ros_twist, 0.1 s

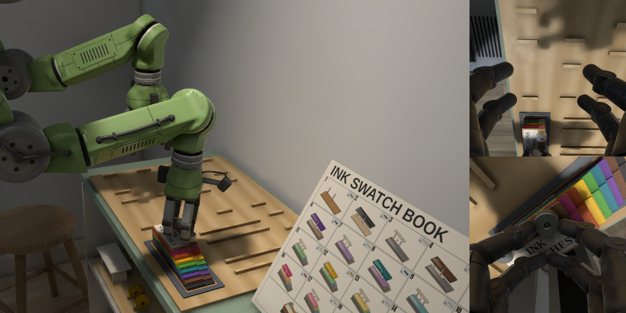R 369 -189 812, -6 5 -100, -59 -81 0, 18, tips 18 -18 146, 18 17 146, -18 6 143, -18 -7 143. L 396 64 903, 0 0 -100, 100 0 0, 69, tips 18 42 147, 18 -42 147, -18 -42 147, -18 42 147. Base. Camera -11 -1059 1368, 46 80 -38, 88 -48 5

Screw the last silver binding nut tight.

right_twist: {linear: {x: 0.030, y: 0.020, z: 0.000}, angular: {x: -0.01, y: 0.01, z: -2.09}}
right_gripper: {position: 0.003}
right_thumb: {thumb_x: -0.002, thumb_y: 0.011, thumb_z: -0.005}
right_index: {index_x: 0.000, index_y: -0.010, index_z: -0.005}
right_middle: {middle_x: 0.000, middle_y: -0.013, middle_z: -0.003}
right_ring: {ring_x: 0.000, ring_y: 0.010, ring_z: -0.007}
left_twist: {linear: {x: 0.000, y: 0.000, z: 0.000}, angular: {x: 0.00, y: 0.00, z: 0.00}}
left_gripper: {position: 0.069}
left_thumb: {thumb_x: 0.000, thumb_y: 0.000, thumb_z: 0.000}
left_index: {index_x: 0.000, index_y: 0.000, index_z: 0.000}
left_middle: {middle_x: 0.000, middle_y: 0.000, middle_z: 0.000}
left_ring: {ring_x: 0.000, ring_y: 0.000, ring_z: 0.000}
cmd_vel: {linear: {x: 0.000, y: 0.000}, angular: {z: 0.00}}
